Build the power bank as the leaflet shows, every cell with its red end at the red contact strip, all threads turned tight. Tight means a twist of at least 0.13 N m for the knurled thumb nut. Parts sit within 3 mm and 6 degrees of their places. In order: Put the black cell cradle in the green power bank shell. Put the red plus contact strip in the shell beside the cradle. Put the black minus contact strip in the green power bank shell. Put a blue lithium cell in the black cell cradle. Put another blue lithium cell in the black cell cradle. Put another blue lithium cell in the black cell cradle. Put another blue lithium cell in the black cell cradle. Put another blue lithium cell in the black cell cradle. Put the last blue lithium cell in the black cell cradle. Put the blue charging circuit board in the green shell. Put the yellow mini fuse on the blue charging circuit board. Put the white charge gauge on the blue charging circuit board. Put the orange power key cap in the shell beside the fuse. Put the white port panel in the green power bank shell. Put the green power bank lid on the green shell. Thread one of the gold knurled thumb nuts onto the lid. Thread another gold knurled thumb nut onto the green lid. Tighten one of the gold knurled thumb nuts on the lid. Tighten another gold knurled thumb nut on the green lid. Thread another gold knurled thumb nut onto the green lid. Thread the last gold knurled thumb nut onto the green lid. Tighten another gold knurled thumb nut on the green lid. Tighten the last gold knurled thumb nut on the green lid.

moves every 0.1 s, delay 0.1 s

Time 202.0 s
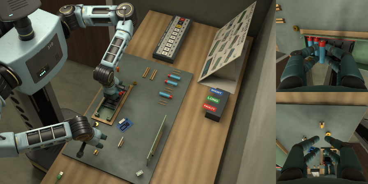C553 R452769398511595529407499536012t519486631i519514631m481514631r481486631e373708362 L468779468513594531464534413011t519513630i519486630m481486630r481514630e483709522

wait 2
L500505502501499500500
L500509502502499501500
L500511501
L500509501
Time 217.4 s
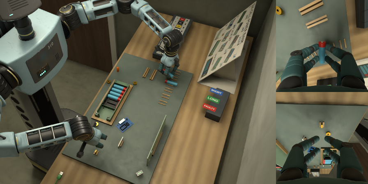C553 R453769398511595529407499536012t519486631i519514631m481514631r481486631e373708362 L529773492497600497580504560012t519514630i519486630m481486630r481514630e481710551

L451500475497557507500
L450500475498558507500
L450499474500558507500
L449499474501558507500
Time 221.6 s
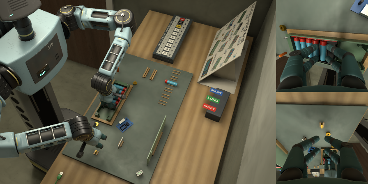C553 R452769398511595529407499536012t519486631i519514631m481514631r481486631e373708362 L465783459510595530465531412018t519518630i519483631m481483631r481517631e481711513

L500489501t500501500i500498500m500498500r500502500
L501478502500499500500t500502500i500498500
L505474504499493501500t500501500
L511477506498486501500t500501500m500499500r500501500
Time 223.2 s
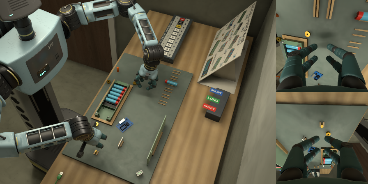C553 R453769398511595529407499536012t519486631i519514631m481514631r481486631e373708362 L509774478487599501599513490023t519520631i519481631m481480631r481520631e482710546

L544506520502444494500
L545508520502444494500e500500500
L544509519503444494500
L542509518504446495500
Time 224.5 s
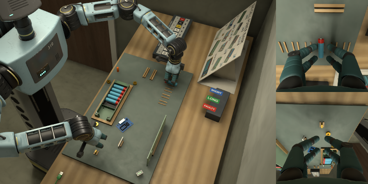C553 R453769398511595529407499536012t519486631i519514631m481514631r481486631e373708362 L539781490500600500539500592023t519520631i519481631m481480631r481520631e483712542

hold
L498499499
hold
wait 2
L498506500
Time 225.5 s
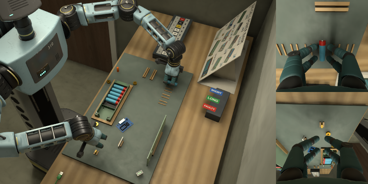C553 R453769398511595529407499536012t519486631i519514631m481514631r481486631e373708362 L538785489500600500539500592023t519520631i519481631m481480631r481520631e483714541

hold
hold
hold
Lt500495499i500504500m500504500r500496500
Lt500495499
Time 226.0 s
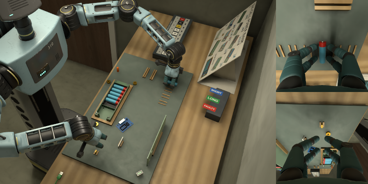C553 R453769398511595529407499536012t519486631i519514631m481514631r481486631e373708362 L538786489500600500539500592019t519517631i519482631m481482631r481518631e483715541

Lt500495500i500504500m500504500r500496500
Lt500501500i500504500m500504500r500496500
Lt500496498i500507497m500507497r500492497
Lt500489495i500516493m500515493r500484493
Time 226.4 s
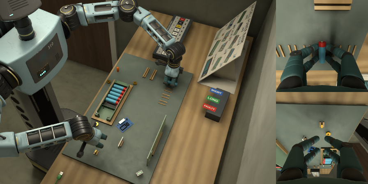C553 R453769398511595529407499536012t519486631i519514631m481514631r481486631e373708362 L538786489500600500539500592015t519516631i519485631m481485631r481516631e483715541

L498498500t500484493i500521489m500521489r500478489
L496489499500503499500t500486494i500520490m500520490
L492479498500508499500
L483470494500519500500
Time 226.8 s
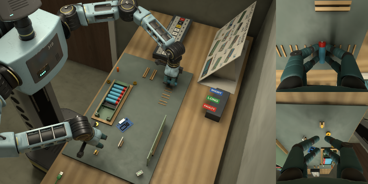C553 R453769398511595529407499536012t519486631i519514631m481514631r481486631e373708362 L536782488501600500545500590012t519514630i519486630m481486630r481514630e483713542

L474467489500530500500
L464476484500543500500
L456488480500552501500e497491507
L451496479500557501500
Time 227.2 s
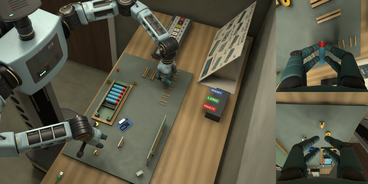C553 R452769398511595529407499536012t519486631i519514631m481514631r481486631e373708362 L526775483501600500579499562012t519514630i519486630m481486630r481514630e482709546

L450498478500559501500
L450500478501559501500
L450500478501559501500
L449500478500559501500
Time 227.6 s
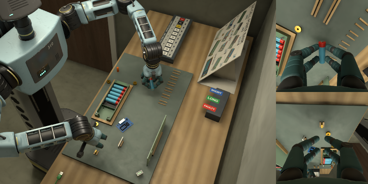C553 R453769398511595529407499536012t519486631i519514631m481514631r481486631e373708362 L508775475501600500600499493012t519514630i519486630m481486630r481514630e482708547

L450500478500560501500e502497489
L450500478500560501500e502495486
L450502478500559501500
L450504478500559501500
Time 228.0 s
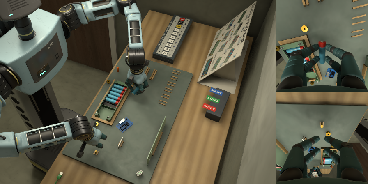C553 R453769398511595529407499536012t519486631i519514631m481514631r481486631e373708362 L490775467501600500569500427012t519514630i519486630m481486630r481514630e482707542

L450505478500559500500
L450506478500558500500
L452506479500556500500
L458506482500550501500
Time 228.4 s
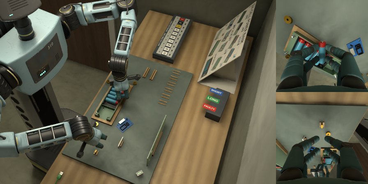C553 R453769398511595529407499536012t519486631i519514631m481514631r481486631e373708362 L471777458501600500495501400012t519514630i519486630m481486630r481514630e483708533

L465506485500541501500e500501476
L477504490499527501500
L486503495499516500500
hold
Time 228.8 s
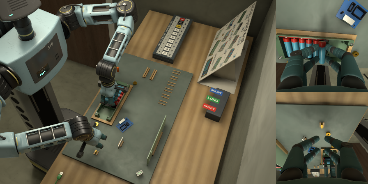C553 R452769398511595529407499536012t519486631i519514631m481514631r481486631e373708362 L463779455501600500464500407012t519514630i519486630m481486630r481514630e483708527

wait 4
L500500501
hold
L500500502
hold
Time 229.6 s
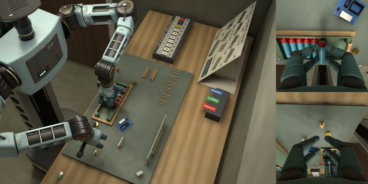C553 R452769398511595529407499536012t519486631i519514631m481514631r481486631e373708362 L463779455501600500462500408012t519514630i519486630m481486630r481514630e483708527

hold
hold
L500503500501501501500
L500506500501501502500
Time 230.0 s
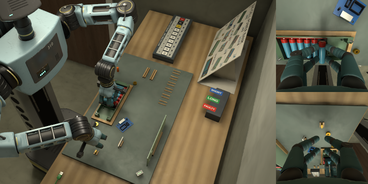C553 R452769398511595529407499536012t519486631i519514631m481514631r481486631e373708362 L463780455501600500462500408012t519514630i519486630m481486630r481514630e483708527

L499507501
L499506501
hold
hold
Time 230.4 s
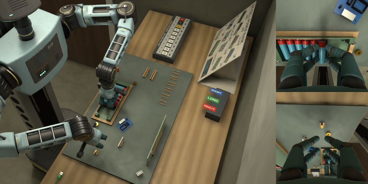C553 R453769398511595529407499536012t519486631i519514631m481514631r481486631e373708362 L463782455499600501461500408012t519514630i519486630m481486630r481514630e484710526

hold
Lt500490496i500515493m500515493r500484493
Lt500497499i500505498m500505498r500494498
Lt500501500i500499500m500499500r500501500
Lt500502500i500498500m500498500r500502500
Lr500502500
hold
L500498501t500501500i500498500m500498500r500502500
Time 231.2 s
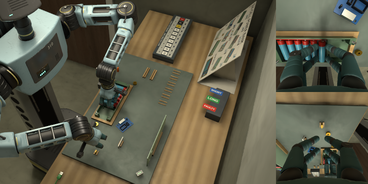C553 R452769398511595529407499536012t519486631i519514631m481514631r481486631e373708362 L463782455499600501461500408016t519516630i519484630m481484630r481517630e484710526

L500489500500501501500t500502501i500497501m500497501
L502481498501502502500t500503501r500502501
L508482490503507504500i500498501m500498501r500502501
L514489481505513507500
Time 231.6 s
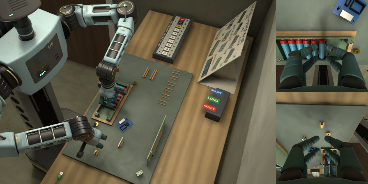C553 R452769398511595529407499536012t519486631i519514631m481514631r481486631e373708362 L464778454498600501460500409021t519518630i519482631m481482631r481519631e483708526

L523494470508520511500i500499500m500499500
L528497463510524513500m500499500
L527499462510524513500
L522502468509521510500
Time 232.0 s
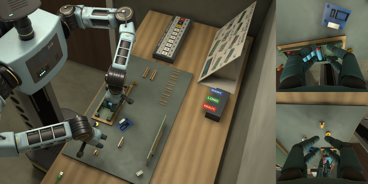C553 R453769398511595529407499536012t519486631i519514631m481514631r481486631e373708362 L472776443486598514438502421022t519519631i519481631m481481631r481519631e480712509

L514505479506514506500
L507506489503508502500
L503504497501504500500
hold
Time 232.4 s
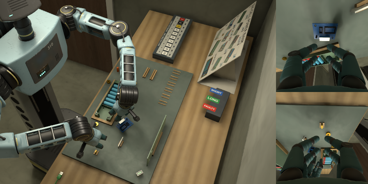C553 R452769398511595529407499536012t519486631i519514631m481514631r481486631e373708362 L477777436481595524426502433022t519519631i519480631m481480631r481520631e476715498

hold
L500500501
hold
Lt500507500i500493500m500494500r500507500
L499501501t500513500i500487500m500487500r500513500
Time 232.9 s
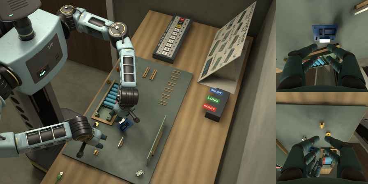C553 R452769398511595529407499536012t519486631i519514631m481514631r481486631e373708362 L477778436481595525425503434025t519521631i519479631m481479631r481521631e475715497

L499503501
L499506501500499500500
L500509501i500497500m500497500
L500513500r500501500
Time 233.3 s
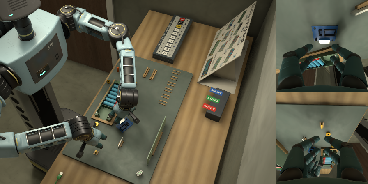C553 R452769398511595529407499536012t519486631i519514631m481514631r481486631e373708362 L477780435481595525426503433047t519532631i519468631m481468631r481532631e475716497

L500515500
L499514500
L499510501
L500505502
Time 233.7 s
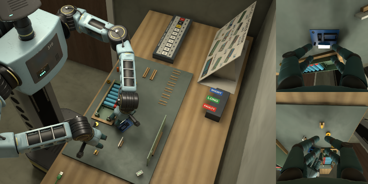C553 R452769398511595529407499536012t519486631i519514631m481514631r481486631e373708362 L477785435481595525426503433048t519532631i519468631m481468631r481532631e475719496

hold
hold
hold
Lt500495501i500505500m500505500r500495500
L499500501
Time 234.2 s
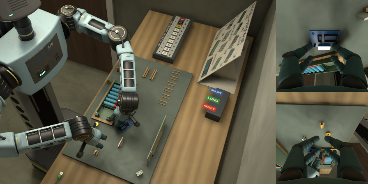C553 R452769398511595529407499536012t519486631i519514631m481514631r481486631e373708362 L477785435481595525426503433048t519532631i519468631m481468631r481532631e475719496

Lt500495500i500505500m500505500r500495500
Lt500498499r500497499
Lt500494498i500511497m500510497r500490497
Lt500489497i500519495m500516495r500483495
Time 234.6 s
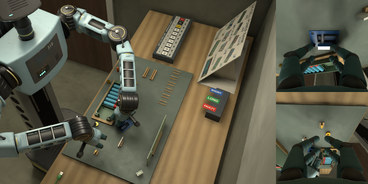C553 R452769398511595529407499536012t519486631i519514631m481514631r481486631e373708362 L477785435481595524426502433041t519528631i519471631m481473631r481527631e475719496

L500496501t500490498i500517495m500514496r500486496
L500488502t500495499i500510498m500502500r500498500
L499477502500499500500t500497500i500506499m500493502r500507502
L498467502500497500500t500498500i500504500m500491503r500510503
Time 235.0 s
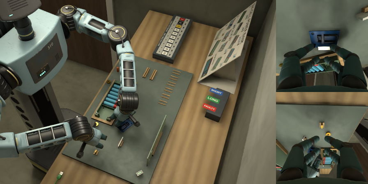C553 R452769398511595529407499536012t519486631i519514631m481514631r481486631e373708362 L477783435481595525426503433039t519527630i519473631m481485628r481515628e475717497

L494467502500490500500t500498500i500503500m500492502
L489476503500480500500t500497500i500505499m500497501r500503501
L484488505500467500500t500495499i500509498m500502499r500497499
L480495506500455500500t500493498i500512497m500506498r500494498e511494525
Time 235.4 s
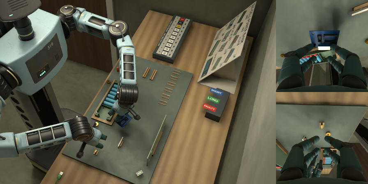C553 R452769398511595529407499536012t519486631i519514631m481514631r481486631e373708362 L475773435478595521438503422040t519528631i519472631m481477630r481522630e477713501

L477499506500447500500t500492498i500513497m500508498r500493498
L475499506500442501500t500491498i500514496r500494498
L475499506500440501500t500489498i500517496m500507498r500493498
L476499506500440501500t500490499i500515497m500503500r500497500
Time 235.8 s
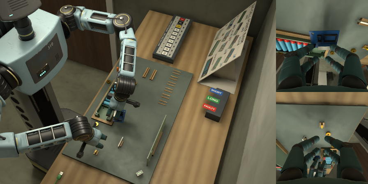C553 R452769398511595529407499536012t519486631i519514631m481514631r481486631e373708362 L466772436470595503498503400038t519527630i519473631m481485628r481515628e481711513

L477500506499441501500t500492499i500512498m500499501r500501501
L478500506499441501500t500494499i500510498m500495502r500505502
L480500507499445501500t500496499i500508499m500493502r500507502e500482523
L484500507500453501500i500506499m500493502r500507502e498480516
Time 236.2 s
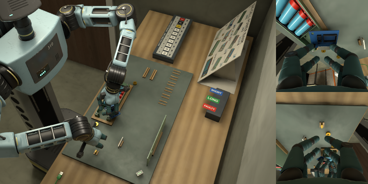C553 R452769398511595529407499536012t519486631i519514631m481514631r481486631e373708362 L459772438476595481566502425039t519527631i519472631m481484629r481516629e483706524

L488504506500465501500t500497499i500505499m500494501r500506501
L493513504500478501500i500505499r500504501
L496515502500488501500t500498500m500497500r500503501
L498510501t500495499i500508498m500502499r500498499
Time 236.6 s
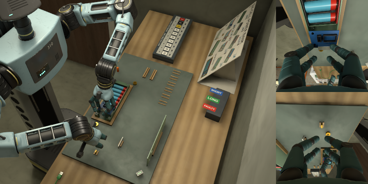C553 R452769398511595529407499536012t519486631i519514631m481514631r481486631e373708362 L455775439485595473590502457040t519527631i519472631m481478630r481522630e482703525

L499504501t500494499i500509498m500504499r500496499
Lt500495499i500507499m500502500r500498500
hold
hold
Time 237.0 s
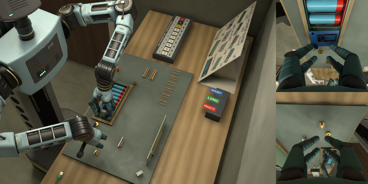C553 R452769398511595529407499536012t519486631i519514631m481514631r481486631e373708362 L455777439485595473592503460039t519527631i519472631m481480630r481520630e482703525

L500500502502502498500
L500502502504503496500
L500503502
L499504501502501498500
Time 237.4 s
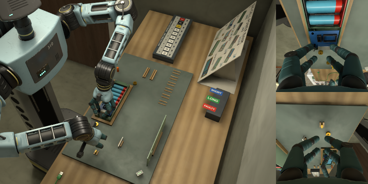C553 R453769398511595529407499536012t519486631i519514631m481514631r481486631e373708362 L455778440487596476591501458039t519527631i519472631m481479630r481521630e482702523

L499505501
L499505501t500496500m500499500r500501500
hold
L499502500i500506499
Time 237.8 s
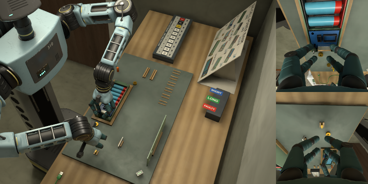C553 R452769398511595529407499536012t519486631i519514631m481514631r481486631e373708362 L455779439488597477590501457039t519527631i519472631m481479630r481521630e482703522

Lt500497499i500505499m500498500r500502500
L499500500i500504499
Lm500498500r500502500
Lt500495499i500506499m500502500r500498500
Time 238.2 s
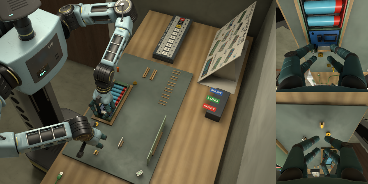C553 R452769398511595529407499536012t519486631i519514631m481514631r481486631e373708362 L455780439488597477590501457039t519528631i519472631m481477630r481523630e482703522

Li500507499
Lt500496500i500505499m500501500r500499500
R499501501 Lt500499500i500502500m500499500r500501500
R499504501 Lt500501500i500499500m500497500r500503500
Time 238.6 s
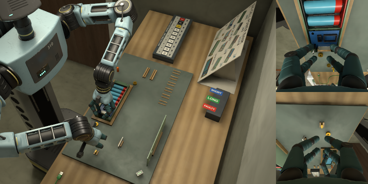C553 R452769398511595529407499536012t519486631i519514631m481514631r481486631e373708361 L455780439488597477590501457040t519528631i519472631m481478630r481521630e482703522

R499515501500501500500 Lt500503500i500496500m500495500r500505500
R499525502 Lt500505500i500495500m500494500r500506500
R499527502 Li500495500
R499523501 Lt500501500i500495500
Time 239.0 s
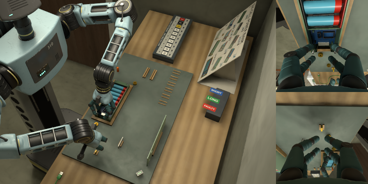C553 R452776398511595529407499537012t519486631i519514631m481514631r481486631e374710361 L455780439488597477590501457046t519533631i519471631m481473630r481527630e482703522

R500513501 Li500494500
Li500494500
R499501501 Li500493500
L499499501i500493501
